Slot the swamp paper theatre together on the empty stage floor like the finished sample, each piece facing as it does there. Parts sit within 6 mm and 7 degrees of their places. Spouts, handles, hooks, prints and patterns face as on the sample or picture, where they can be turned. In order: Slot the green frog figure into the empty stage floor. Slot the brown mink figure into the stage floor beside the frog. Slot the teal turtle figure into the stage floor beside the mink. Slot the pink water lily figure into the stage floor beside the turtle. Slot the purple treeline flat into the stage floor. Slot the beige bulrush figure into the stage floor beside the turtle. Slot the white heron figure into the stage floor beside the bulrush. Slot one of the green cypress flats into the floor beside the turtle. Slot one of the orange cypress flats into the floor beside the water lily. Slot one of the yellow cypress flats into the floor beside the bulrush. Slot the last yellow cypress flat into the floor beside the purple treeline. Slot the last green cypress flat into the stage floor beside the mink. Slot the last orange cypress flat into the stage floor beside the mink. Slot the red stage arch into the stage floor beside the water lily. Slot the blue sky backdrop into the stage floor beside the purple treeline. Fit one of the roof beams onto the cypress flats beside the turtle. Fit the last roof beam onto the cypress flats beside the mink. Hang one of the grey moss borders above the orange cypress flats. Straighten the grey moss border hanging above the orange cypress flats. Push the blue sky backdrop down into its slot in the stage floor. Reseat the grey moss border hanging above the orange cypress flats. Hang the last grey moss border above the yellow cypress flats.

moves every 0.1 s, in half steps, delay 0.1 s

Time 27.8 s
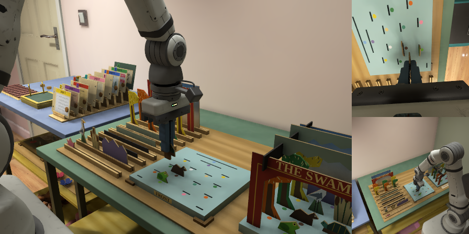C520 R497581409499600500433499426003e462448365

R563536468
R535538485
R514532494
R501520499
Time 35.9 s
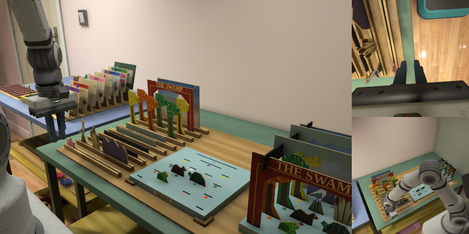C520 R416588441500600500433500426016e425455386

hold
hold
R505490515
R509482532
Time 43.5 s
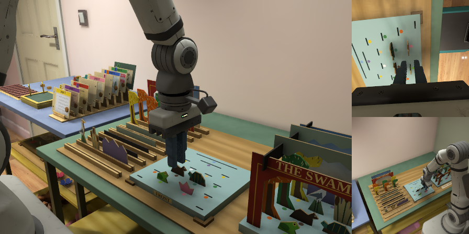C520 R497581396500600500433500426016e462445358

R382498569
R378504570
R378504570
R383504567
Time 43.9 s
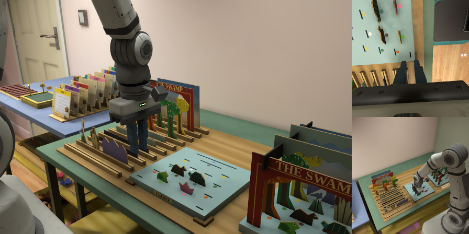C520 R475580410501600500433500426016e452444362

R394502561
R419502548
R445502531
R474502517
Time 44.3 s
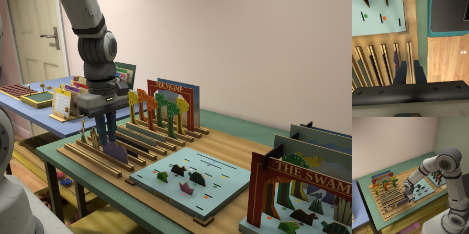C520 R456580421501600500433500426016e443445368

hold
hold
hold
hold
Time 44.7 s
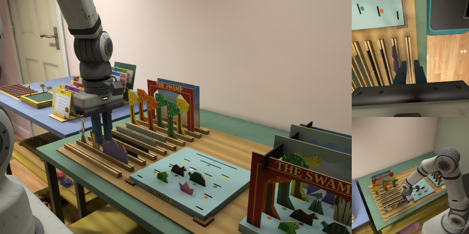C520 R454580422500600500433500426016e442446369

R502492510
R504486522
R508478542
R510480555
R511502553
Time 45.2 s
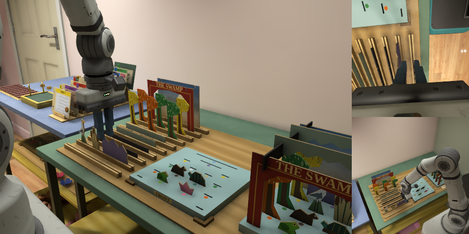C520 R455578426500600500433500426016e442446370

R508530539
R504556522
R502568510
R501562501
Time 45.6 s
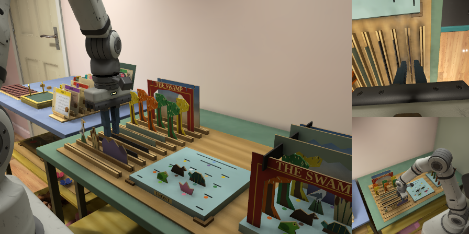C520 R456582435500600500433500426016e444450378

R500544500
R500520500
hold
hold
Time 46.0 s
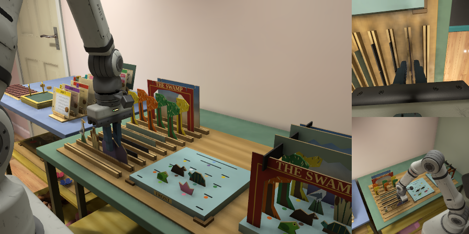C520 R456592435500600500433500426016e446455386

R499498499500500500484
hold
R500500500
hold
hold
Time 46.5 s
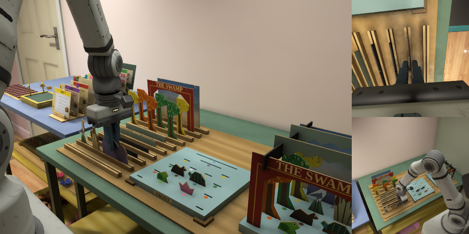C520 R456592435500600500433500426004e446455385

hold
hold
hold
R500484500
R501464499
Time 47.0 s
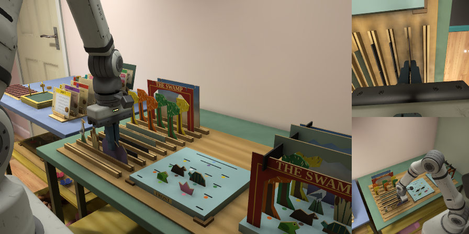C520 R456592435500600500433500426003e446455385

R514444496
R532440494
R567458491
R597484485
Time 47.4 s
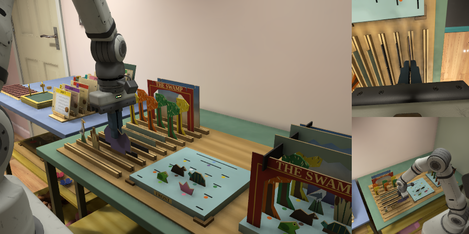C520 R461581434500600500433500426003e446450378

R622502481
R632506479
R636506477
R636506477
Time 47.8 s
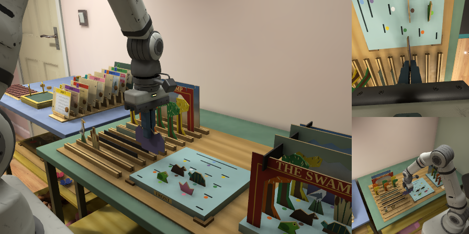C520 R485581430499600500433500426003e456451376

R635506479
R631506480
R614506481
R588508485
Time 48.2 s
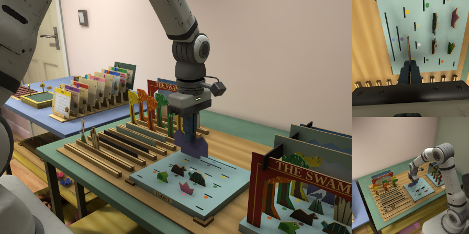C520 R511582426499600500433500426003e469456376

R553512491
R524518497
R506516500
R501510501
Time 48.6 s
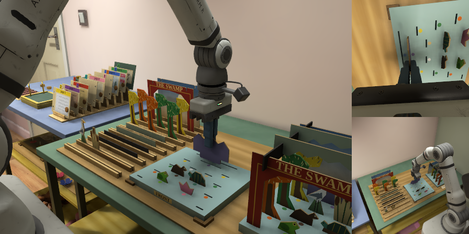C520 R521585424499600500433500426003e476459376

hold
hold
R500500500
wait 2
R500502497
R500504497
